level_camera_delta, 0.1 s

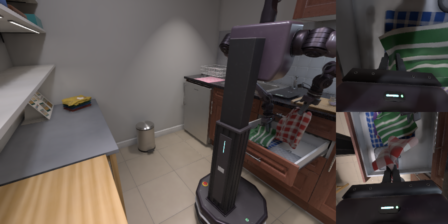R 835 414 938, -15 98 16, 88 6 47, 5. L 832 677 1190, 22 97 -6, -87 17 -46, 20. Base. Camera 1356, -1 39 92, 100 2 0

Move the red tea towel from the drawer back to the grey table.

R500500500500500500495 L503499502500500500506 B500500500
